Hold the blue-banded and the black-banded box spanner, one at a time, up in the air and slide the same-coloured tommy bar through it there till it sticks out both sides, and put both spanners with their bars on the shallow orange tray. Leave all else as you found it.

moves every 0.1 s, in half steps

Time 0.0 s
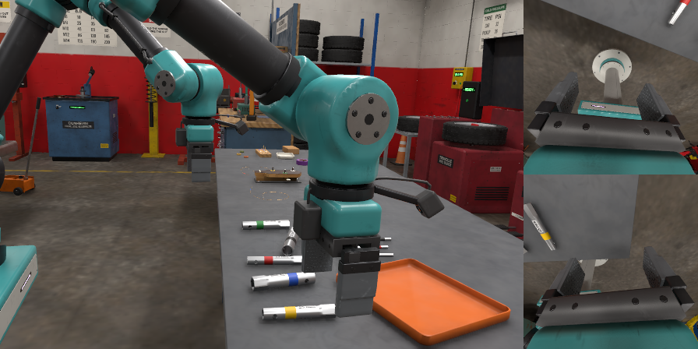C513 R524559367499600500524500403094 L469555488500600500524500403094

R500500500500500500464 L500500500500500500460
R498502509 L506502505500506500460
R497504520501500498500 L516506515500518500460
R497506538501498496500 L531510529500528500460
R493508552 L544512541500534500500
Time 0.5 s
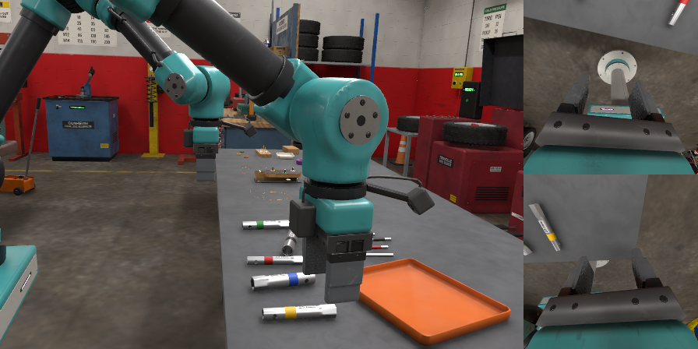C513 R524560373501600500524500403058 L474556493500600500508500400060

R491510561500500497500 L549516547500536500500
R490512563502500497500 L551516549500538500500
R490512563502498497500 L552516547500538500500
R490512563501498496500 L551516546501536498500
R492510564501498496500 L549516547501536498500
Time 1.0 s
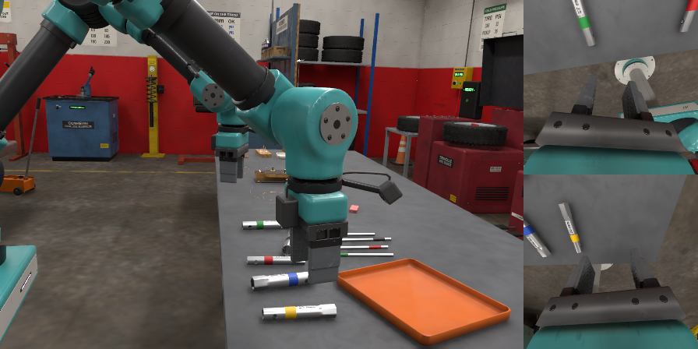C513 R521563391505600501525500403058 L488561505500600500473500404043

R491510561502498497500 L549516547500536500500
R492512564502500497500 L552516547500538500500
R490510563501500496500 L551516546501538498500
R491510561501498496500 L551516546501536498500
R492510564502498497500 L551516549500536500500
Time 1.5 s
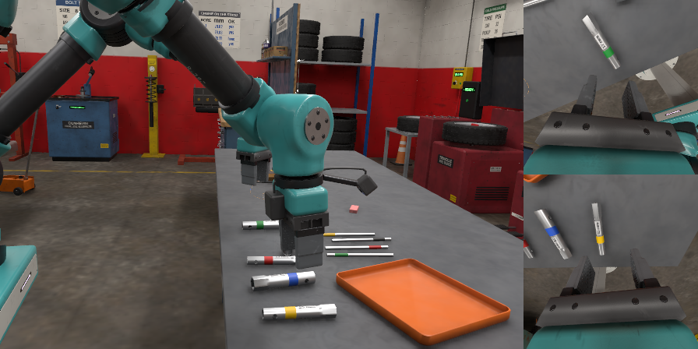C513 R519566408508600502526500404058 L502565518500600500442500419043

R492512564502498497500 L551516546500536500500
R490512563501498496500 L549516547501538498500
R491512561 L551516546501538498500
R491510561502500497500 L551516546500536500500
R491512561502500497500 L551516546500536500500
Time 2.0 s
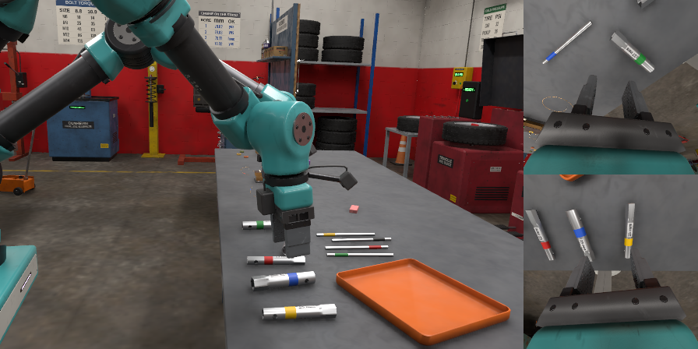C513 R516569425511599503527500404058 L516569531499600500417499444043

R490514563501498496500 L551516549501536498500
R493520560501498496500 L552516547501538498500
R493524552502498497500 L551516546500538500500
R495528539502498497500 L551518546500536500500
R497528528501498496500 L551520546501536498500
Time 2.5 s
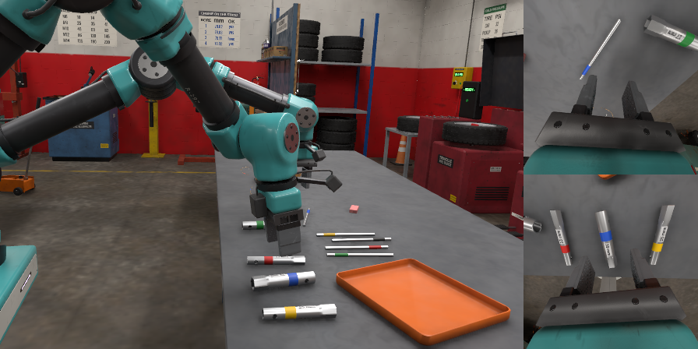C513 R515575439515599504529500404058 L530574544499600500403499476043

R498526513502500497500 L547524543501536498500
R499522504502500497500 L543528540500538500500
R500512500 L533532530500538500500
R500504500 L522534521501536498500
L513528512501532498500
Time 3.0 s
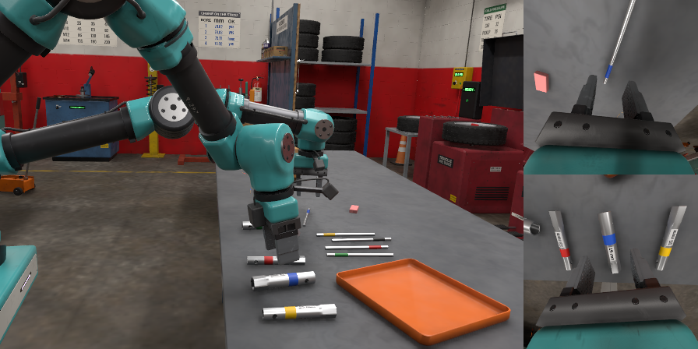C513 R514579440517598505529500404058 L539582552500600500401500511043

L506522505500524500500
L502512501500514500500
L500506500
hold
hold
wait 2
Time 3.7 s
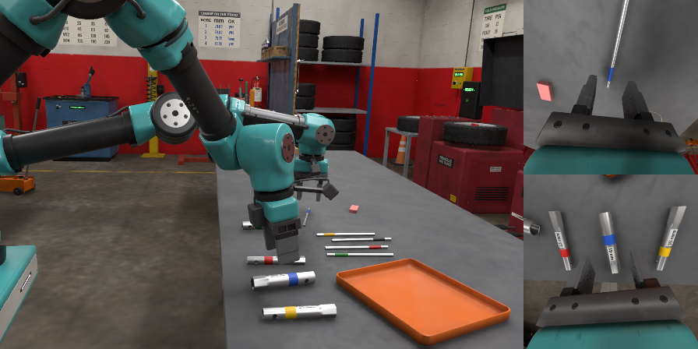C513 R514579440517598505529500404058 L540584553500600500402500520043

hold
R499518502500500500482 L500514500500500500477
R499536502 L502528501
R499548502499500502500 L502536501
R500546500 L500532500
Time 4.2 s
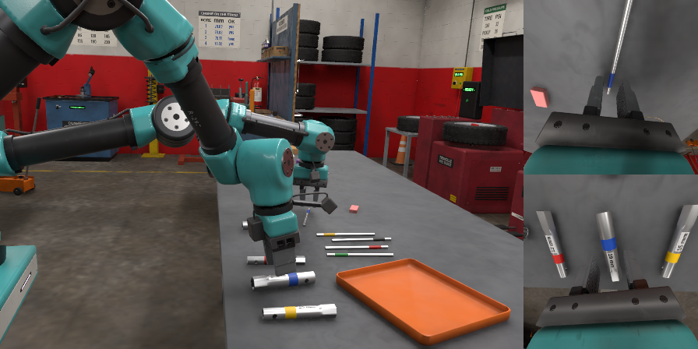C513 R514587440516599504529500404040 L540590553500600500402500520020

R500540500 L500530500
R500534500 L500524500
R500524500 L500520500
R500516500 L500512500
hold
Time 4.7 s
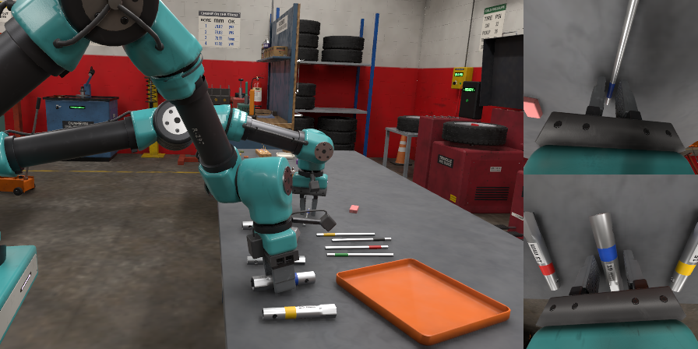C513 R514594440516599505529500404040 L540595553500600500402500520020

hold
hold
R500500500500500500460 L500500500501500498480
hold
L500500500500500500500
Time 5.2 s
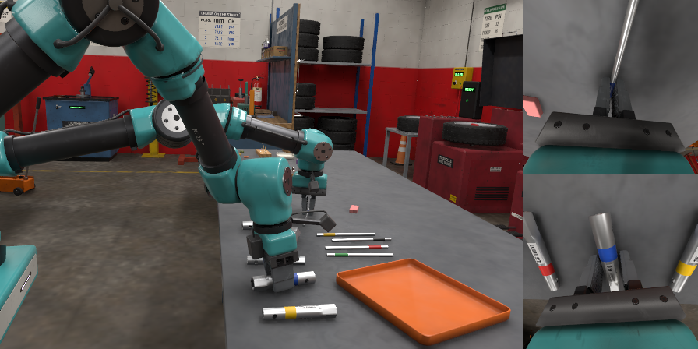C513 R514594440516599505529500404026 L540595553501600500402500520008

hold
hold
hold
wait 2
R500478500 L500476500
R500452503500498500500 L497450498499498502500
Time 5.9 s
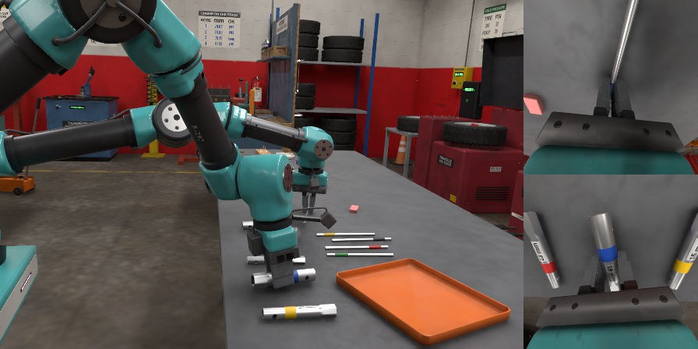C513 R514590440516599505529500404024 L540592553500600500402500520007

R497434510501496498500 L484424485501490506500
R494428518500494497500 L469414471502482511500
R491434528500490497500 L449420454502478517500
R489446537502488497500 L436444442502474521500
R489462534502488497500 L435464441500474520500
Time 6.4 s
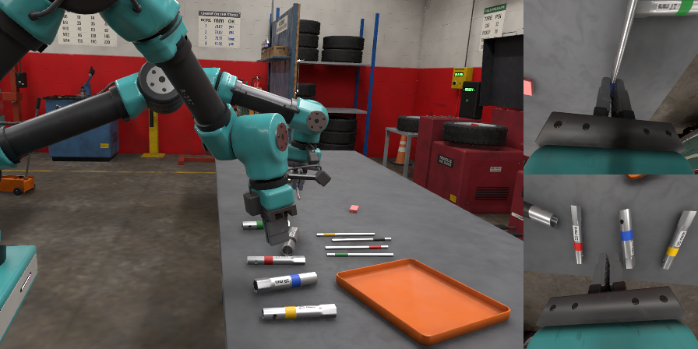C513 R512574447519598507537500407000 L528573542487599501401487501007

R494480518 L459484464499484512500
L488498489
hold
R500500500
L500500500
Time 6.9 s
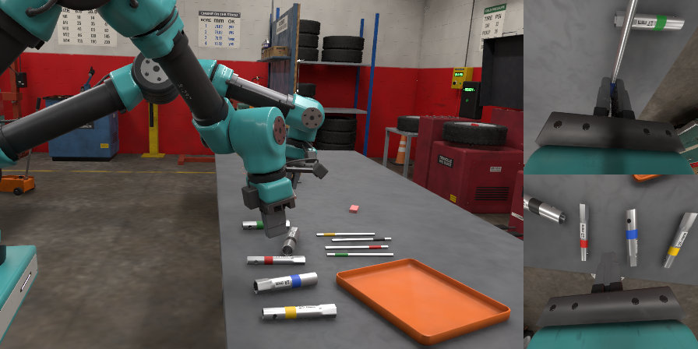C513 R512572448519598508539500408000 L525572539484599500401484497007

R502500494500500500540 L498498493499496502500
R506498482500500500540 L493494480499490504500
R513500467499502502540 L486490459500484507500
R517506455499502502540 L480488440500480510500
R515514456500502503539 L479486429497478510500
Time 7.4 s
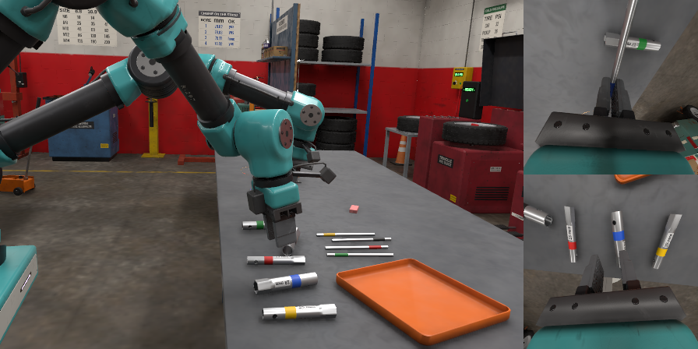C513 R515573440518598507538500407033 L521570528478598497404478484007

R510524470500504503500 L476484422497476510500
R506528485 L477484425497476510500
R502524494499502502500 L477482425496476512500
R500516500 L476484422494476511500
R500506500 L475484424494478511500
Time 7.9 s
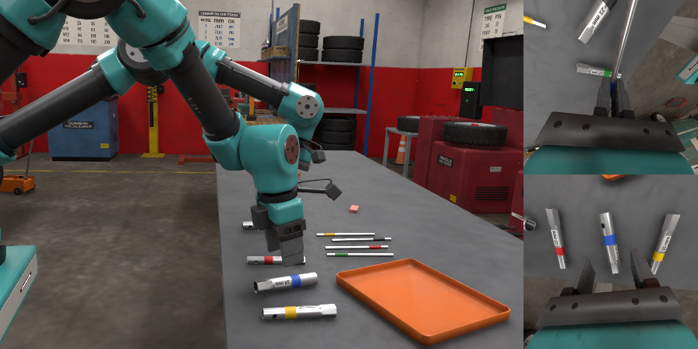C513 R516579438516598507536500407058 L514566508471595488412468464007

L477484425494478511500
L480484427494476511500
L481486436494478508500
L485490454495484506500
L492492471498490503500
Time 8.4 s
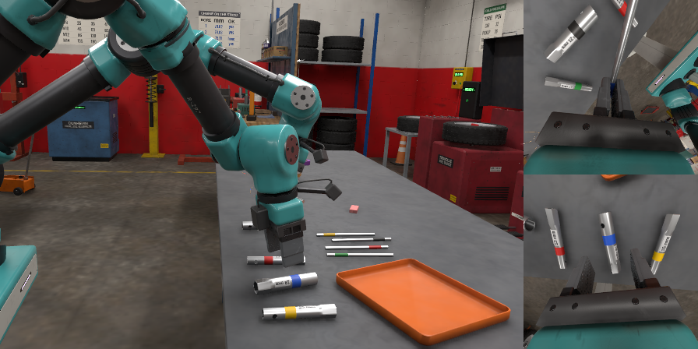C513 R516579437516598507536500407058 L509562491466592479423460450007

hold
hold
hold
L500500500
R501506498503500502473
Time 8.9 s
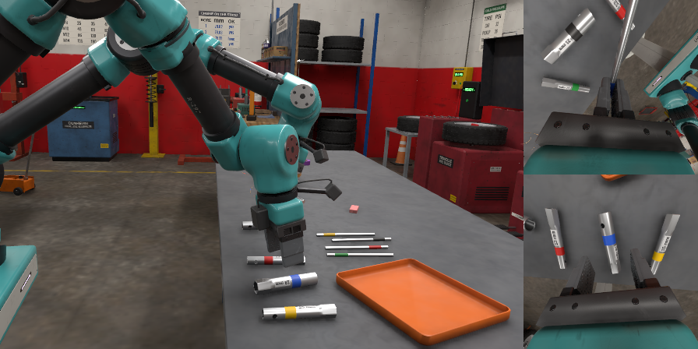C513 R516579437516598507536501407057 L509562490467592478424460449007

R502516497509500504500
R502526494517500508500
R502534494523500510500
R502538497526500509500
R500538503526498509500
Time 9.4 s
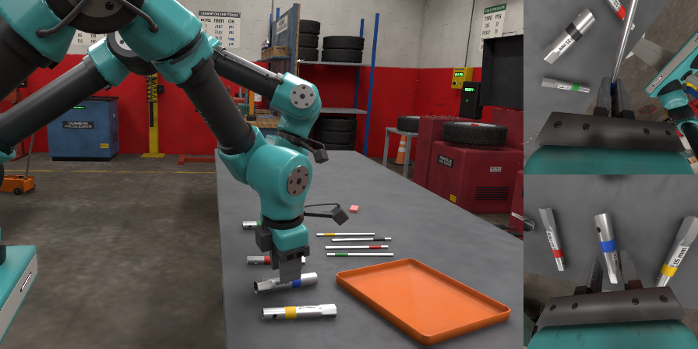C513 R516587436509596525535521409031 L509562490467592478424460449007

R498528506523498510500
R497522508518500506500
R497518508512500504500
R498514506
R500508503502500501495
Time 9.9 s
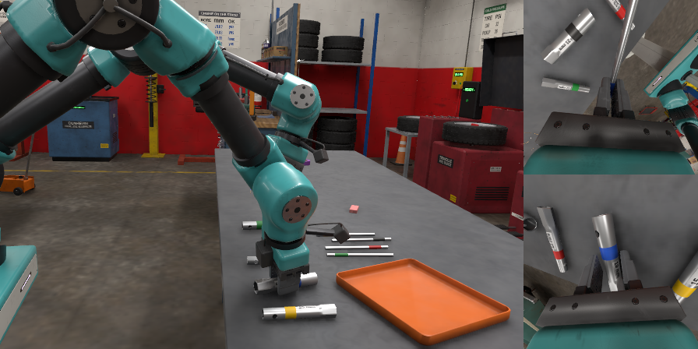C513 R515592438504593536534533412032 L509562490467592478424460449007

R500504500
R501504498500500500472
hold
hold
hold
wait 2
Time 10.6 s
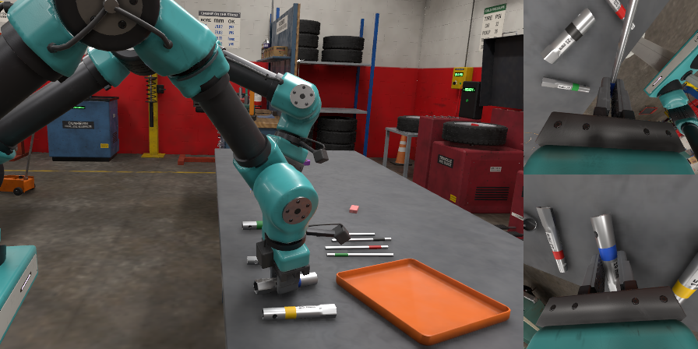C513 R516592438504593537534533412023 L509562490467592478424460449007

R501500498486500495500
R500498497473500490500
R499498502467500487500
R499496502467502487500
R500496500468502486500
